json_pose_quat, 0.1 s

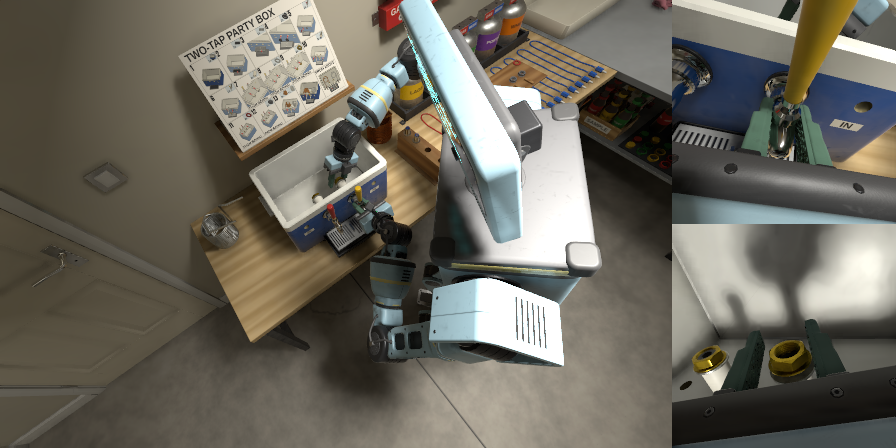R 467 -234 147, 25 25 -93, -65 -67 -36, 42. L 363 -144 163, 69 -63 -36, -68 -73 0, 23. Base. Camera 175 386 1079, 24 -42 -87, -96 -22 -16
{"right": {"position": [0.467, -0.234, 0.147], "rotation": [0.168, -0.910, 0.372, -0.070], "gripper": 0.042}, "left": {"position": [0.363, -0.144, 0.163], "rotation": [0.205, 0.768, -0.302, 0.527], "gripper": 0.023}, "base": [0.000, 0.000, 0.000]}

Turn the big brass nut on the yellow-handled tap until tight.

{"right": {"position": [0.468, -0.233, 0.148], "rotation": [0.241, -0.894, 0.366, -0.097], "gripper": 0.002}, "left": {"rotation": [0.206, 0.767, -0.302, 0.527], "gripper": 0.000}}
